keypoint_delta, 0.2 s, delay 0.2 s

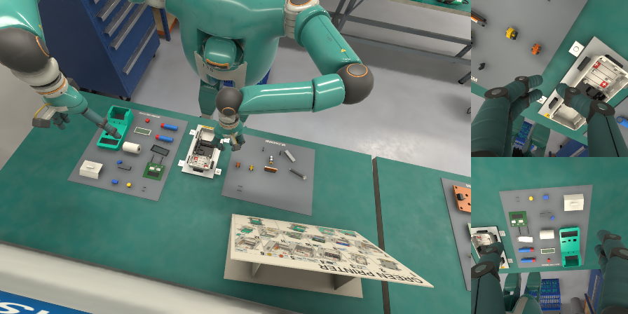R -349 527 342, 0 100 0, -98 0 22, 126, tips 0 -75 146, 12 74 147, -12 74 147. L 26 683 392, 3 100 1, -96 3 -28, 18, tips 0 18 146, 12 -17 147, -12 -18 147. Base. Camera 761, 7 89 46, 100 -8 0

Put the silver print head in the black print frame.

R500500500t500500500i500500500m500500500 L593508467513501493482500524t500499500i500501500m500502500 B500500500
